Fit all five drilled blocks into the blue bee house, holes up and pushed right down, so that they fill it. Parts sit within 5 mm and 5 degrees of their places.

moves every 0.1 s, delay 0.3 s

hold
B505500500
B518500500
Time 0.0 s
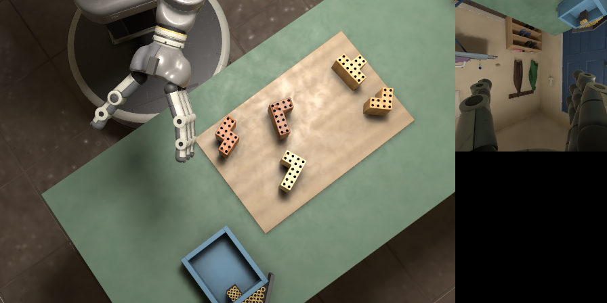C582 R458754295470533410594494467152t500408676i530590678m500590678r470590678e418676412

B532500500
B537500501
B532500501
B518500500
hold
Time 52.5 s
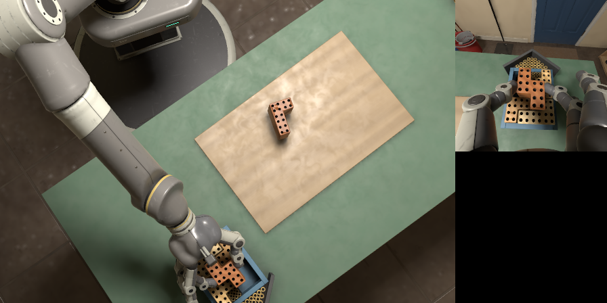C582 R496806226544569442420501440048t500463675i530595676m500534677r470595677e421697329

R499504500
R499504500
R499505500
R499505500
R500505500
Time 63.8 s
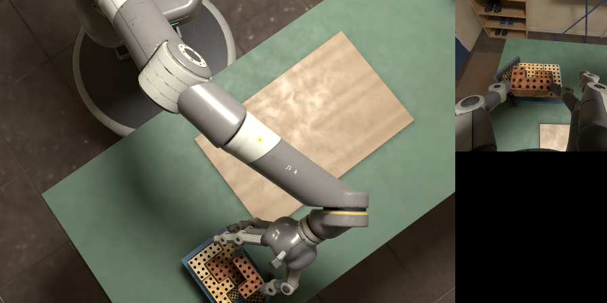C582 R512800228441567456440500580076t500448676i530599675m500548678r470595676e476726315

hold
R499500500499500501500
R500502499
R500503499499500501500
R500504500
R500505500
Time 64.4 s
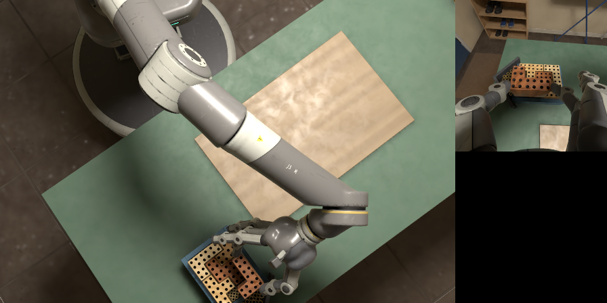C582 R512800228440566455440500580076t500448676i530599675m500548678r470595676e477727315

R500505500
R500505500
R499504501
R498504501
R498505500
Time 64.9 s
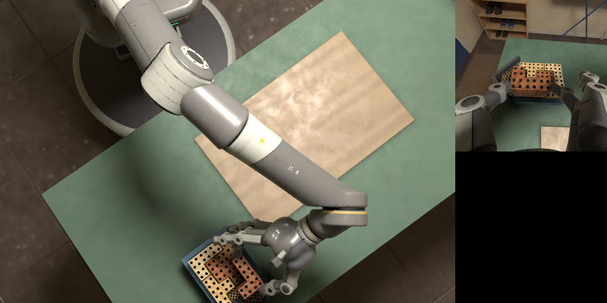C582 R512803228440566455440500580076t500448676i530599675m500548678r470595676e477728314

R499505500
R499505500
R499505500
R499505500
R500505500
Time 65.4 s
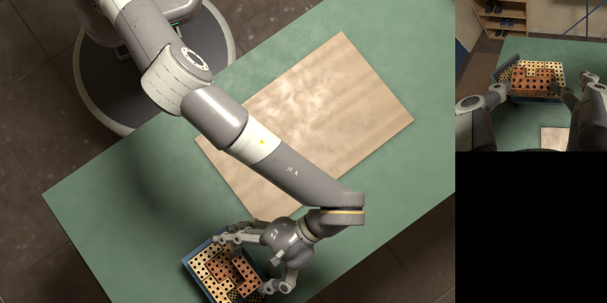C582 R512806228440566455440500580076t500448676i530599675m500548678r470595676e477728314

R500505500
R500505500
R500505500
R500505500
R500505500
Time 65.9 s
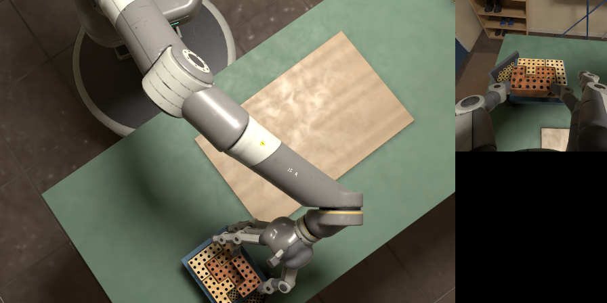C582 R512808228440566455440500580076t500448676i530599675m500548678r470595676e477729313

R500504500t500517498m500475495
R500502500t500502500m500497500
Rt500499500m500501500
Rt500497500m500502500
Rt500497500m500502500
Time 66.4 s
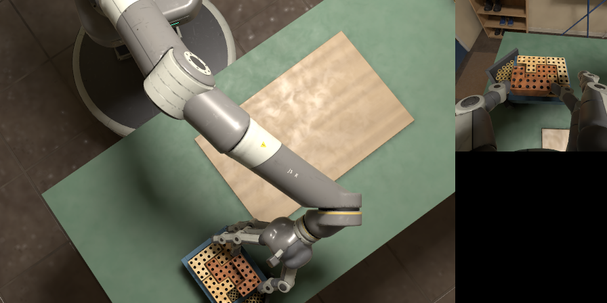C582 R512811228440566455440500580078t500448676i530599675m500549678r470595676e478731313

Rt500493500i500506497m500507500r500507497
Rt500488500i500514491m500512500r500518490
Rt500490500i500518488r500520489
Ri500516488r500519488
Ri500512490r500512491
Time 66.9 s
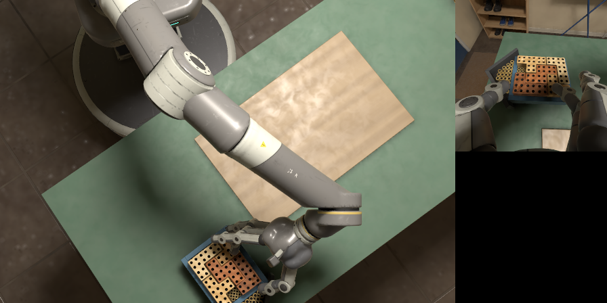C582 R512811228440566455440500580088t500443676i530602674m500555678r470599674e478731313

Ri500508494r500507494
Ri500505496r500504496
hold
hold
R507500490r500501499
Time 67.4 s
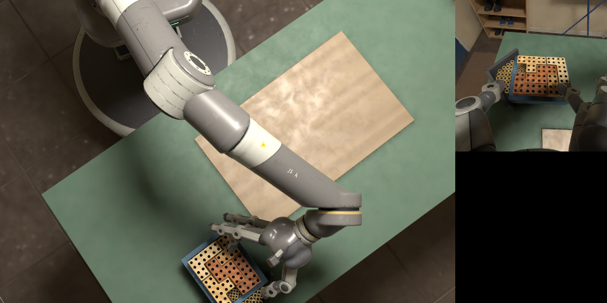C582 R512811228440566455440500580104t500435676i530624658m500562678r470623658e478731313

R514500481
R512502486
hold
R499506500
R499513500500500500500
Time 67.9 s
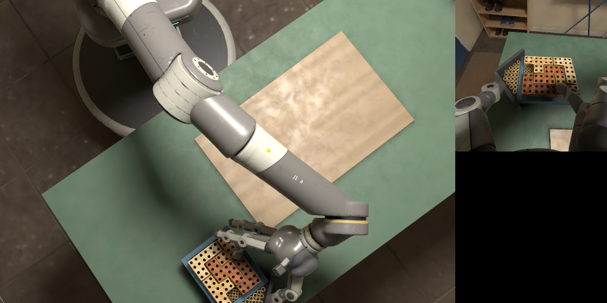C582 R516812223439566455440499580104t500435676i530625657m500562678r470624657e482738312

R500511500
hold
R500501500
hold
hold
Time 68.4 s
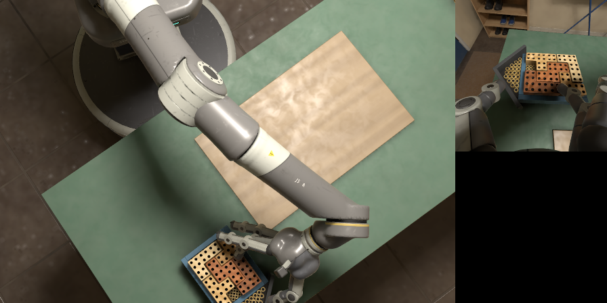C582 R516815223439566455440499580105t500435676i530625657m500563678r470624657e483740311

R500495500
R500488500t500496500m500503500
R501477501t500487500m500512500
R502468502t500485500m500514500
R505465504e499488505
R508466506t500494500e501491505
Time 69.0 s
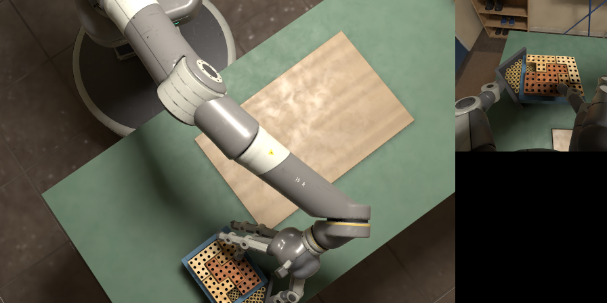C582 R516811223439566455440499580109t500433676i530625657m500565678r470624657e483739312

R510475508
R512484509t500499500
R510492507
R507497505
hold
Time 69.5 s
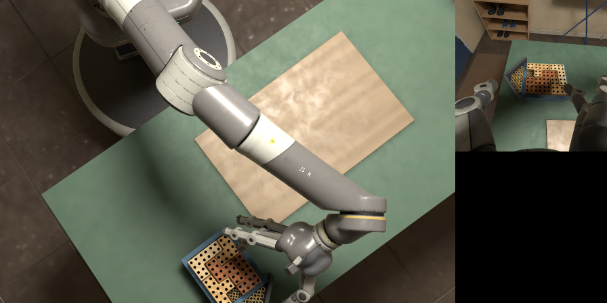C582 R520794226440566455440500580134t500420676i530625657m500577678r470624657e484732316

R501500501
hold
hold
hold
hold
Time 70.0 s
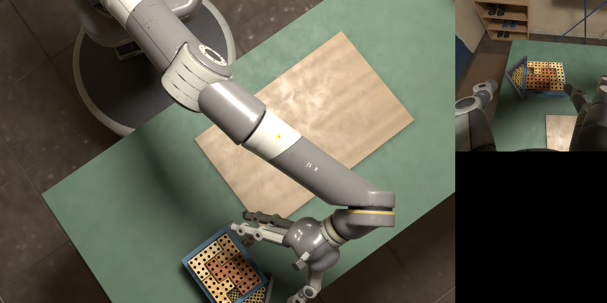C582 R522794228440566455440500580135t500420676i530625657m500577678r470624657e485733316

hold
hold
hold
hold
hold
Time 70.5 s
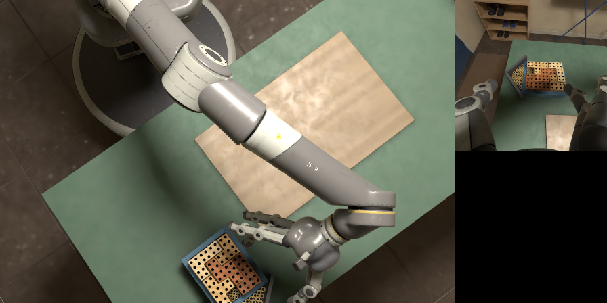C582 R522794228440566455440500580135t500420676i530625657m500577678r470624657e485733316

done
